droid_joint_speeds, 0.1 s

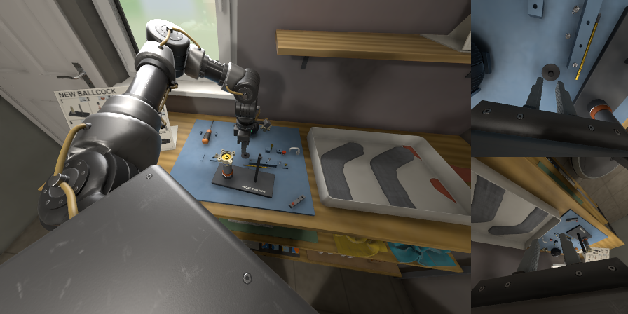R joints 117 50 -104 100 -61 35 69, 541 -244 1098, 6 55 -83, -99 11 0, 38. L joints 108 42 -126 105 -64 7 -90, 510 342 884, 1 0 -100, -87 -50 0, 24. Torso joints 707. Base. Head 41 50. Camera 109 50 1399, 49 42 -76, 65 -76 0

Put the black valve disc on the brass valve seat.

[-0.01, -0.01, -0.01, -0.03, 0.00, 0.01, -0.02, 0.66, -0.21, -0.15, 0.00, -0.16, 0.08, -0.07, 0.00, 0.78, 0.001, 0.000, 0.000, 0.00, 0.00, 0.00]
